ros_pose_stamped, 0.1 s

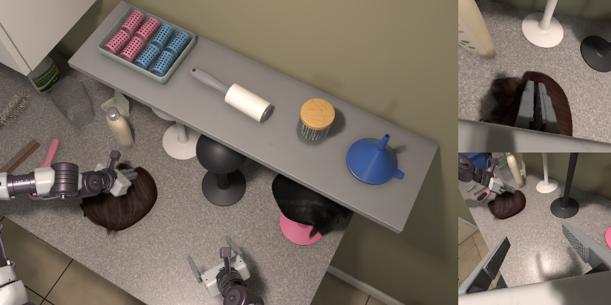R 473 -92 222, 41 67 -62, 85 -53 0, 104. L 597 275 77, 62 -14 -77, -21 -98 0, 7. Camera 242 -297 1473, 37 22 -90, 50 -87 -1
right_pose: {position: {x: 0.4735, y: -0.0918, z: 0.2223}, orientation: {x: -0.786, y: -0.437, z: -0.382, w: 0.214}}
right_gripper: {position: 0.1040}
left_pose: {position: {x: 0.5974, y: 0.2750, z: 0.0772}, orientation: {x: 0.935, y: -0.102, z: 0.338, w: 0.036}}
left_gripper: {position: 0.0066}

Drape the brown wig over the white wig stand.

right_pose: {position: {x: 0.4736, y: -0.0917, z: 0.2222}, orientation: {x: -0.786, y: -0.437, z: -0.382, w: 0.214}}
left_pose: {position: {x: 0.6224, y: 0.2725, z: 0.0533}, orientation: {x: 0.937, y: -0.085, z: 0.338, w: 0.030}}
left_gripper: {position: 0.0059}
